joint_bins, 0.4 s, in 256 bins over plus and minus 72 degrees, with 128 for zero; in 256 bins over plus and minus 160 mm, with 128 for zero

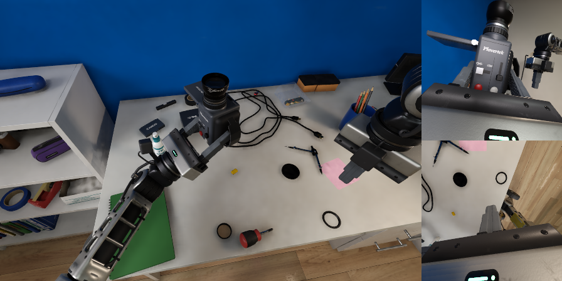R joints 95 70 -103 128 -93 82 -72, 338 -262 201, -1 1 -100, -76 -65 0, 0. L joints -3 9 -20 98 -42 42 -122, 431 9 235, 51 -73 47, -82 -57 -1, 68. Torso joints 429. Base. Head 3 50. Camera 117 4 558, 64 3 -77, 5 -100 0

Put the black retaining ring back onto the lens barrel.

113 137 120 124 112 114 146 0 128 128 128 128 128 128 128 133 128 128 128 128 128 128
